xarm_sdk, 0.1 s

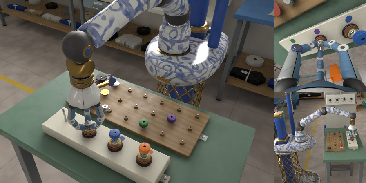R 668 -9 960, 0 -1 -100, 79 62 -1, 20, tips 0 -17 147, 16 10 146, -15 9 146. Base. Camera 1065 374 1498, -69 -38 -62, -50 87 2
arm.set_servo_cartesian([668.5, -9.3, 959.5, -179.6, 0.5, 128.2])
arm.set_gripper_position(119)
arm.move_thumb(0.0, -17.4, 146.6)
arm.move_index(15.9, 9.7, 146.4)
arm.move_middle(-15.2, 9.4, 146.3)
base.move(0.0, 0.0, 0.0)

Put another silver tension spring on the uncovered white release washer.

arm.set_servo_cartesian([668.4, -9.2, 959.6, -179.6, 0.5, 128.2])
arm.set_gripper_position(122)
arm.move_thumb(0.0, -17.7, 146.5)
arm.move_index(15.7, 9.9, 146.2)
arm.move_middle(-15.2, 9.8, 146.2)
base.move(-0.1, 0.0, 0.0)
